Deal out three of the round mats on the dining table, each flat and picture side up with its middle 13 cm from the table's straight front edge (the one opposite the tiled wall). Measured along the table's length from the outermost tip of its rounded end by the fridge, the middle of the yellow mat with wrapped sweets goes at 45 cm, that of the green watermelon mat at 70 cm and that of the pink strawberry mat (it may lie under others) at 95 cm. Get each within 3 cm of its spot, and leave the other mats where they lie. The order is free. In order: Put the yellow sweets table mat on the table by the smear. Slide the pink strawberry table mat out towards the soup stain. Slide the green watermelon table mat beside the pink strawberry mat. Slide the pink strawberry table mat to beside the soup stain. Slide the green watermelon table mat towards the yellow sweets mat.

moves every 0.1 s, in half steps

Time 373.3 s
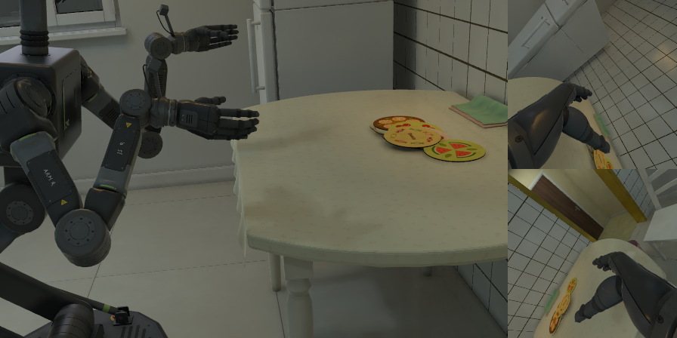C520 R484581567576510564562519424096t515488623i521606624m504606625r487607622l472604602e407624504 L478556704598499479479500402096t515512623i521394624m504394625r487393622l472396602e404633690

R497498499 L497498499r500501500
R501496490500502500500 L503502498503500501500t500494501i500506501m500506500r500506500l500504502
R503490475500506500500 L510506493507502503500t500489501i500511501m500512500r500512500l500509504
R508484450500512500500 L523518488513506506500t500489501i500512501m500512500r500512500
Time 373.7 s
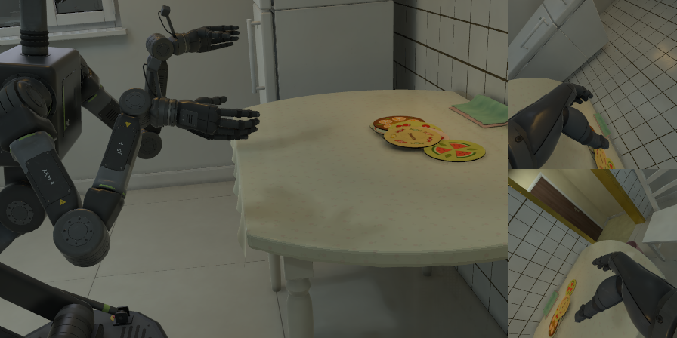C520 R485580564578510562560519422096t515488623i521606624m504606625r487607622l472604602e407623503 L480557703598501478478503402086t515504624i521403626m504402625r487402622l472402605e404633690

R513478425500518500500e488478467 L537528480521510510500t500488500i500512500m500512500r500512500
R518474407500522500500e484472460 L551538476528512513500t500488500i500511500m500512500r500512500l501505503
R520470394500526500500e483470459 L560542471533512514500t500488500i500511500m500512500r500512500l501509503
R521470393500526500500e483472463 L560544471534512516500t500487500i500511500m500512500r500512500l501514503
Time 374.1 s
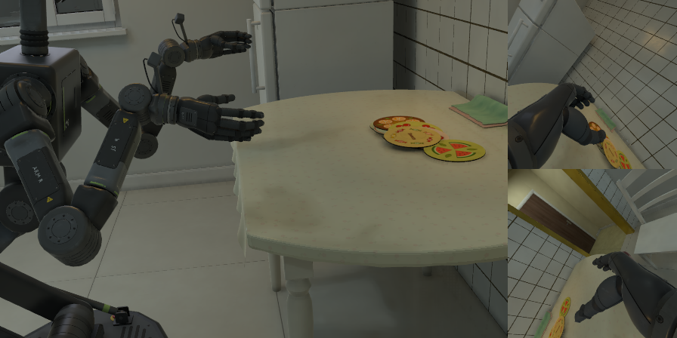C520 R489575546586511550547519414096t515488623i521606624m504606625r487607622l472604602e404618496 L490565698595514472470519407058t515490624i521417626m504417625r488417622l473411609e400633693

R520470399500526500500e487474468 L555544471531512515500t500489500i500512500m500512500r500512500l500516501
R517474415500522500500e491478475 L545534478525510512500t500490500i500512500m500512500r500512500l500512500
R510480439499516498500 L531524485517506508500t500491500i500506500m500505500r500505500l500511500
R505488463 L516512492509504503500t500497500i500505500m500505500r500505500l500505500
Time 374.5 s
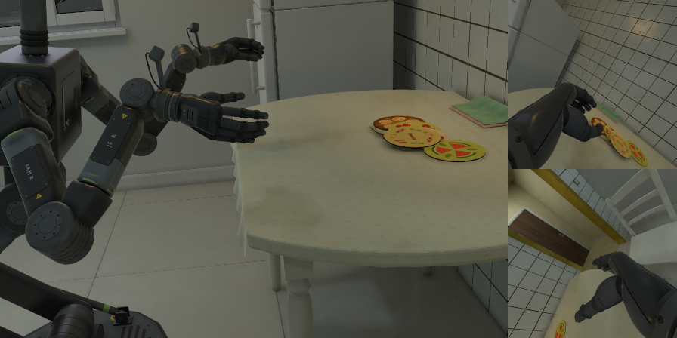C520 R493571530592511538536519409096t515488623i521606624m504606625r487607622l472604602e401614491 L498572694592526470463531412034t515478624i521429626m504428625r488428622l473427609e399632697

R502494484500504500500 Lt500497500m500503500l500504500
Lt500500499m500501500
L498498501500500500500t500491498i500506499m500503499
Lt500498500i500501500m500501500
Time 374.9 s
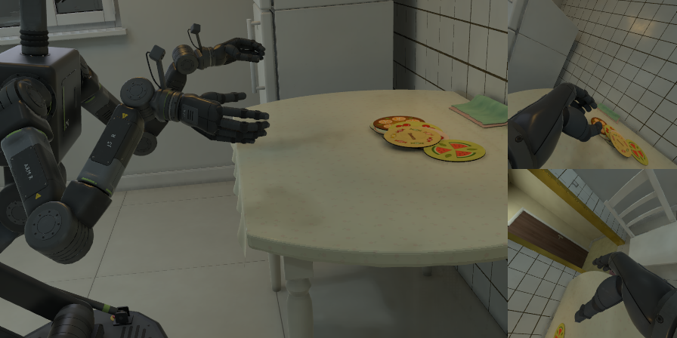C520 R493571529592511537535519408096t515488623i521606624m504606625r487607622l472604602e401613491 L499573693592526470462531413026t515474623i521434625m504431625r488431622l473429609e399632697

Lt500495499i500503499m500502499
Lt500502501i500498500m500500501
R495496503 L496496501i500498500
R495494503 L496494501
hold
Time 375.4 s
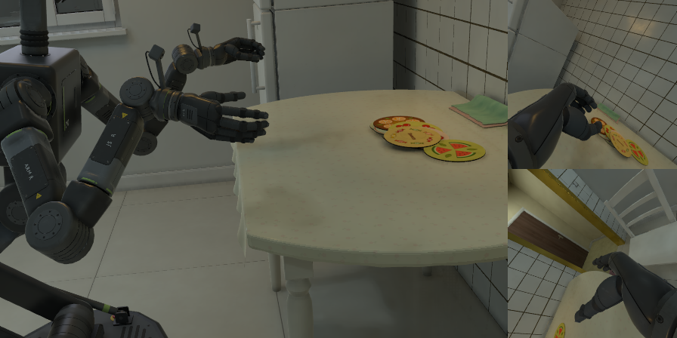C520 R493571529592511537535519408096t515488623i521606624m504606625r487607622l472604602e401613491 L499572693592526470462531413028t515474624i521432625m504432626r488431622l473429609e400632697

Lm500500499
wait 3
L501498497500502500500
L508500487501504502500
L521504470502508503500e513492501
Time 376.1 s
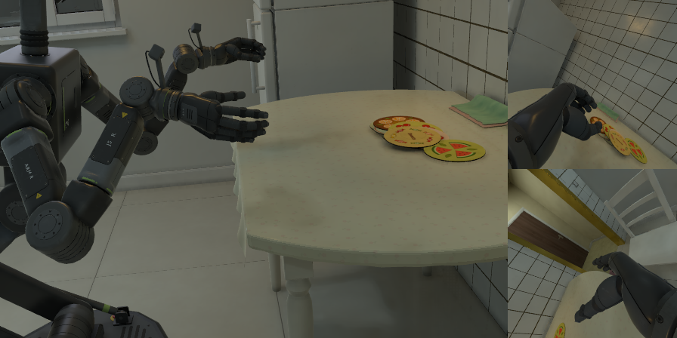C520 R493571529592511537535519408096t515488623i521606624m504606625r487607622l472604602e402613491 L500573692591527468460531414028t515475624i521432625m504432625r488431622l473429609e400631697

L532508453505512504500e519488500
L542512437506518506500e523486499
L549516421509522506500e531482496
L553520406510524508500e536478496
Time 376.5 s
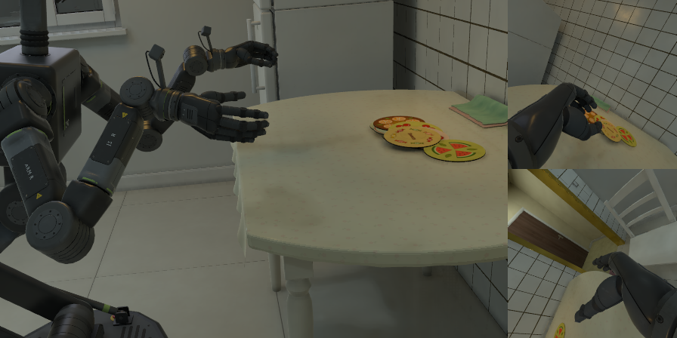C520 R493571529592511537535519408096t515488623i521606624m504606625r487607622l472604602e402613491 L509576678585533459449534421028t515475624i521432625m504432625r488431622l473429609e405629697

L557526394513528508500e540474495
L560534383514530510500e543468493
L558542376518530512500e546464494
L554550374520530513500e548458493
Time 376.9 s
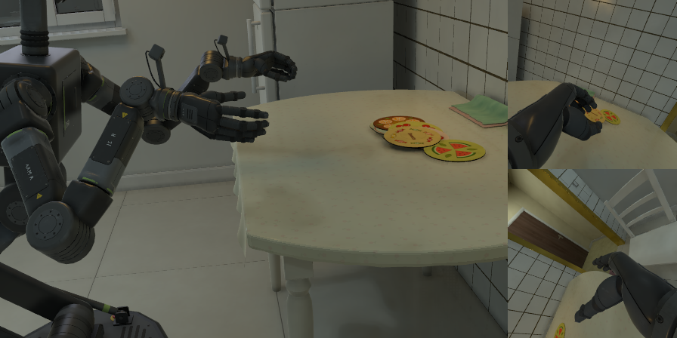C520 R493571529592511537535519408096t515488623i521606624m504606625r487607622l472604602e402613491 L520584654573544447432537436028t515475624i521432625m504432625r488431622l473429609e413623696

L550560375525530512500e548454493
L545568382528530513500e548450493
L541574397530526514500e548446493
L538580416532522513500e546442494
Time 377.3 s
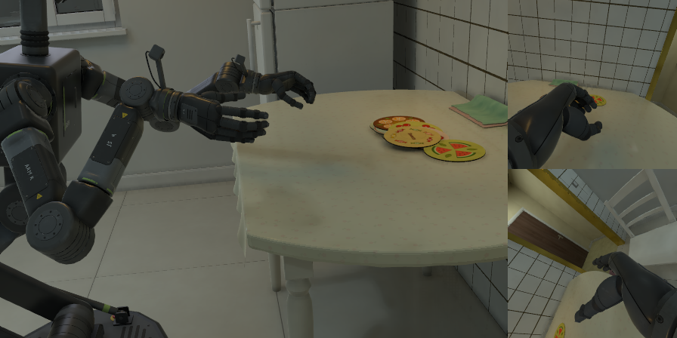C520 R493571529592511537535519408096t515488623i521606624m504606625r487607622l472604602e402614491 L529598632558560445419540457028t515475624i521432625m504432625r488431622l473429609e423613694

L536582438534520511500e542440494
L537584462535516510500e539436494
L539580487537512509500e536436493
L539572513538508507500e533436493
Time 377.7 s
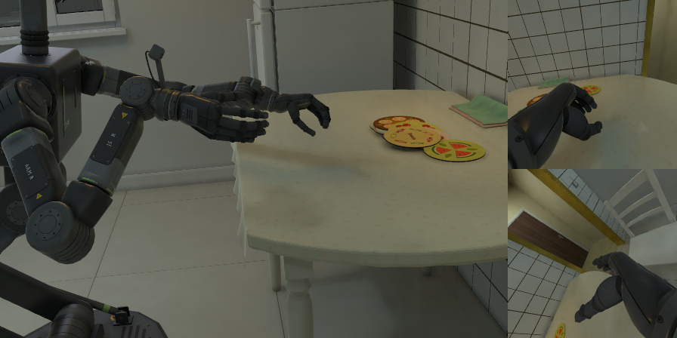C520 R493571529592511537535519408096t515488623i521606624m504606625r487607622l472604602e402613491 L536615626549575456413542476028t515475624i521432625m504432625r488431622l473429609e431601692

L543560537539504505500e530436495
L544544557539500501500e527436494
L544530572536496500500e523440495
L543514582533494500500e517444494
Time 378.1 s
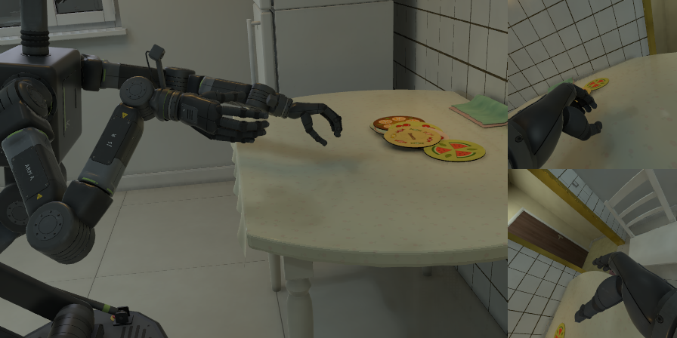C520 R493571529592511537535519408096t515488623i521606624m504606625r487607622l472604602e402613491 L545625637548585476412546487028t515475624i521432625m504432625r488431622l473429609e436589692

L542502587531494496500e516448495
L538490588528494496500e511452495
L533482584526492495500e508458495
L527474575521492496500e507464496
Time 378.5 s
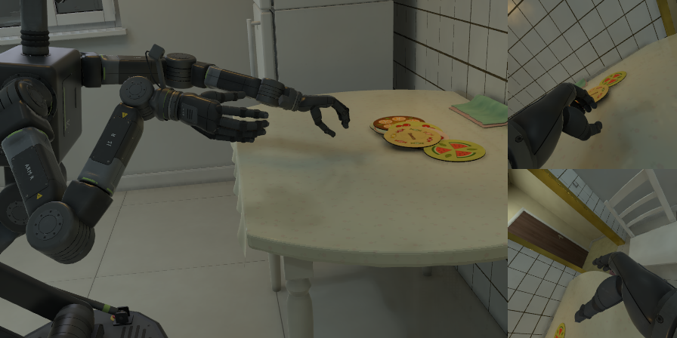C520 R493571529592511537535519408096t515488623i521606624m504606625r487607622l472604602e402613491 L553623655550586495414550492028t515475624i521432625m504432625r488431622l473429609e438580691

L521476565518494495500e505470497
L516478554514496496500e503478498
L511482538509496496500e502484496
L504488521
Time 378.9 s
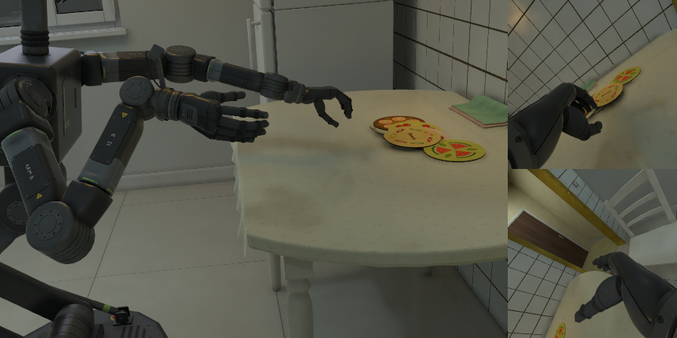C520 R493571529592511537535519408096t515488623i521606624m504606625r487607622l472604602e402613491 L556620664552585503415553494028t515475624i521432625m504432625r488431622l473429609e439575691

hold
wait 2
L498496501
R498502501e503518512
R498508501e510538527 L497494499
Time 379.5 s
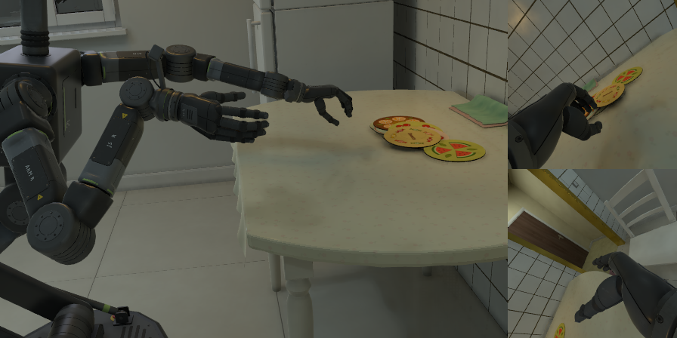C520 R493571529592511537535519408096t515488623i521606624m504606625r487607622l472604602e402614491 L557619665553585504415553493028t515475624i521432625m504432625r488431622l473429609e439574691

R499516503e515554538 Le504506509
R499518503e518558538 Le504508514
R498522501e518562538 L497494502e505510516
R498528501e520564537 L497494502502500499500e506514520
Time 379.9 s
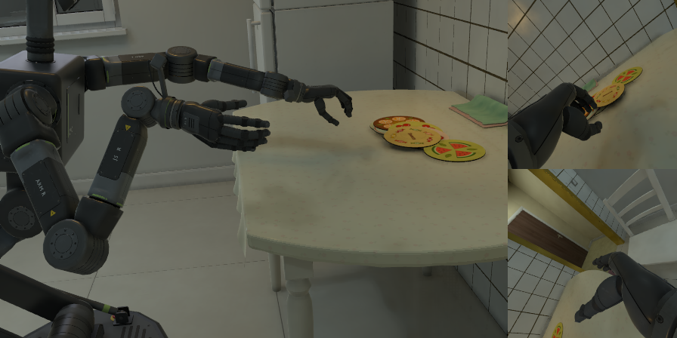C520 R493576529592511537535519408096t515488623i521606624m504606625r487607622l472604602e404625498 L556619665553585504415553493028t515475624i521432625m504432625r488431622l473429609e439576693

R498532501500500500500e524568537 L497494502e507516522
R498536501e527570537 L498494501e510518522
R500538500e528570536 Le510520522
R498542501e530572535 Le510522522
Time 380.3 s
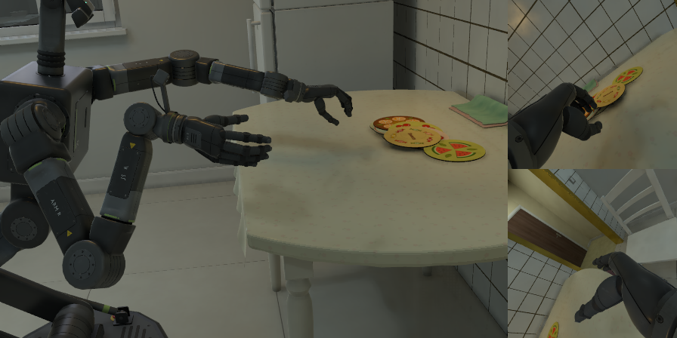C520 R493584529592511538535519408096t515488623i521606624m504606625r487607622l472604602e409639505 L556619665553585504415553494028t515475624i521432625m504432625r488431622l473429609e441579698

R498544501e532574534 Le511526524
R498546501500500500500e535574535 L497494499e511528524
R498546501e536572534 Le511530521
R498546501e537570531 Le510530520
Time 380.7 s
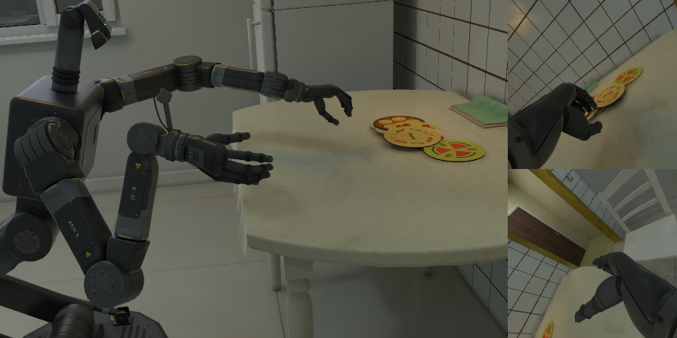C520 R493594529592512538535519408096t515488623i521606624m504606625r487607622l472604602e415653512 L556619665553585504415553494028t515475624i521432625m504432625r488431622l473429609e443585703

R498546501e538568530 Le512530518
R501552502500500500500e536568527 Le512532518
R510570501499500506500e527570516 Le513536516
R518584502499500510500e516570506 L498498501e513536516
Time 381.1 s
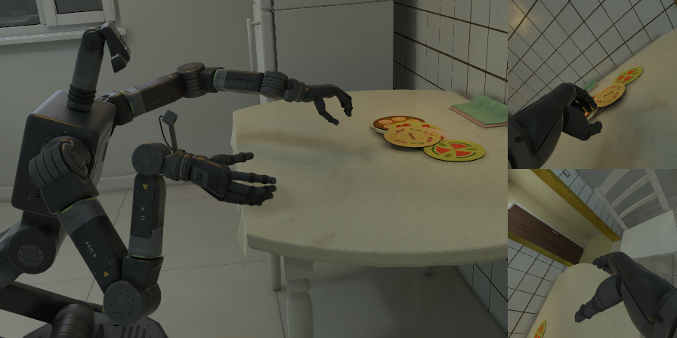C520 R495606529592514538535520408096t515488623i521606624m504606625r487607622l472604602e422667516 L556618665553585504415553494028t515475624i521432625m504432625r488431622l473429609e445591707

R520590501499500510500e508570502 Le513536513
R518586502499500510500e503566501 Le512532511
R517578501498500508500e500560500 L497498499e512530507
R514566500500500507500e499550498 L497498499e510526505
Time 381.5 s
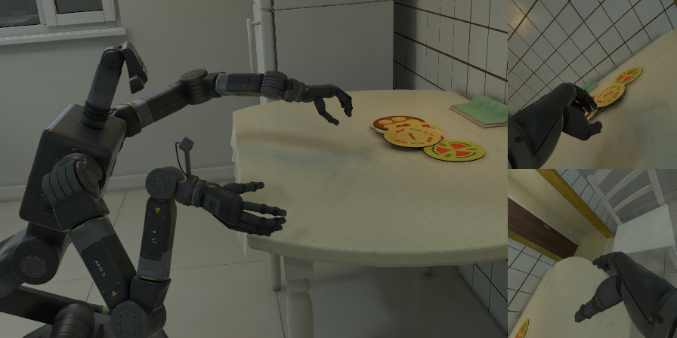C520 R499623529591520538533522408096t515488623i521606624m504606625r487607622l472604602e423680516 L556619665553585504416553494028t515475624i521432625m504432625r488431622l473429609e447597710

R510558501500500507500e497542499 L498500501e509524503
R507546500e497532499 L498502501e508520502
R506532501499500503500e497524502 Le507514500
R503518501499500503500
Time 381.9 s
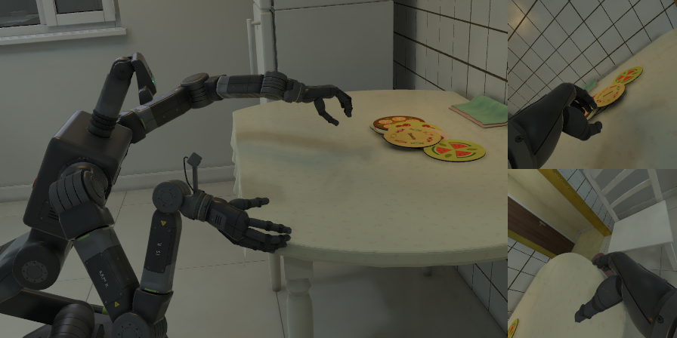C520 R501632529590523538533523408096t515488623i521606624m504606625r487607622l472604602e422687516 L556619665553585504416553494028t515475624i521432625m504432625r488431622l473429609e448601711

hold
hold
hold
hold
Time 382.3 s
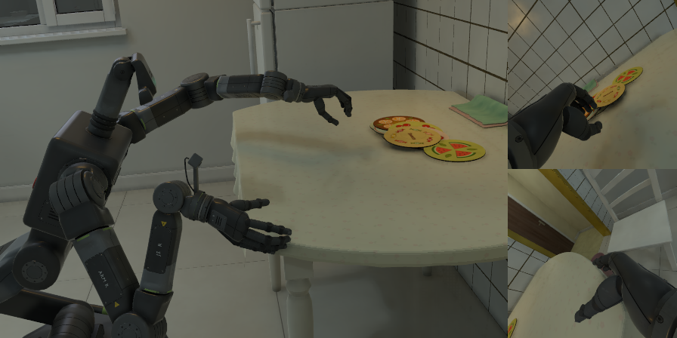C520 R501632529590523538532523408096t515488623i521606624m504606625r487607622l472604602e422687516 L556619665553585504416553494028t515475624i521432625m504432625r488431622l473429609e448601711

hold
L511500502499500496500
R497498499 L525502505499500491500
L547508510502500484500
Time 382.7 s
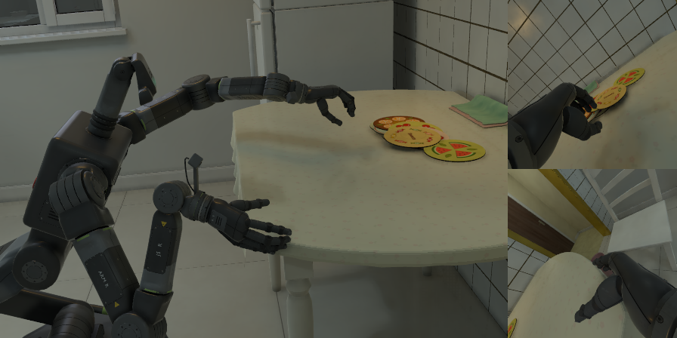C520 R501632529590523538532523408096t515488623i521606624m504606625r487607622l472604602e422687516 L559619665555583504417555494028t515474624i521432625m504432625r488431622l473429609e449602710

L561514513501500480500
L570524512501500476500
L571532514501500476500
L564544511502500477500e530552462
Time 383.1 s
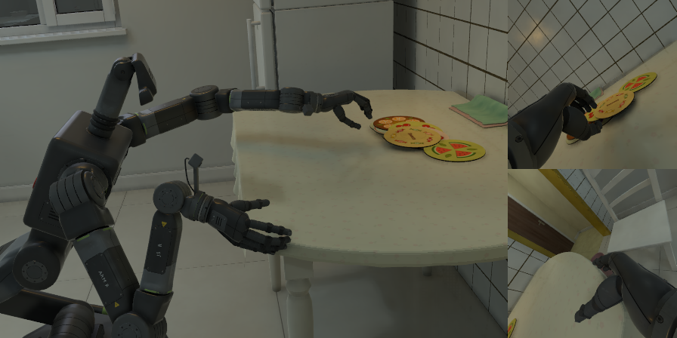C520 R501633529590524538532523408096t515488623i521606624m504606625r487607622l472604602e422687516 L574624668567574505426568494028t515474624i521432625m504432625r488431622l473429609e454609705

L557552511502500482500
L542550506501500487500
L528544503
L516536499
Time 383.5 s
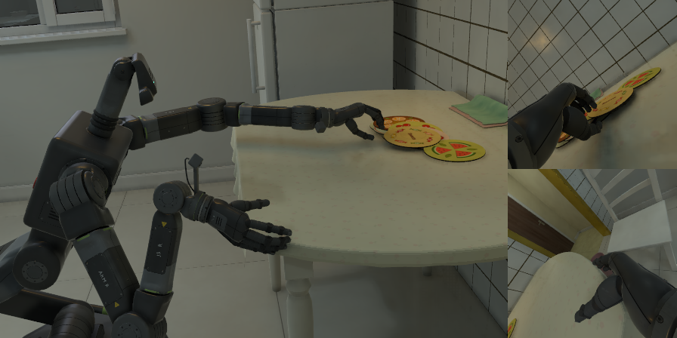C520 R501633529590524538532523408096t515488623i521606624m504606625r487607622l472604602e422687516 L582634669572569505431573495028t515474624i521432625m504432625r488431622l473429609e458618699

L509530499499500498500
L504528499
L503524501
L501522502t500504501
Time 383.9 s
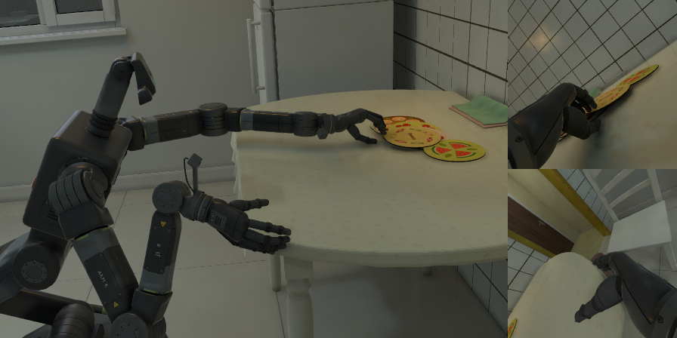C520 R500632529590523538533523408096t515488623i521606624m504606625r487607622l472604602e422687516 L583637669573568505432573495021t515467623i521432625m504432625r488431622l473429609e459621697

Lt500508502
Lt499511502
Lt499513502
Lt499515503
L507508500t499517503
